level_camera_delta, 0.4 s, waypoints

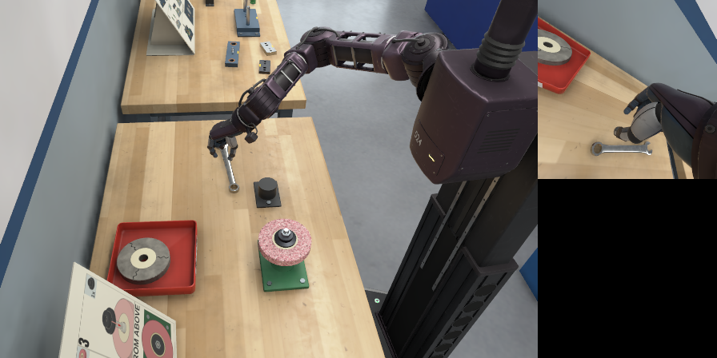R -82 783 864, 0 100 0, -98 0 21, 15, tips 13 20 105, 13 59 105, 5 37 62, -8 34 55, -18 33 50. Base. Camera 940, 4 71 71, 100 -5 0

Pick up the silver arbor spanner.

R500500499500500500499t500501500i500499500m500500500l500500500 B569430469
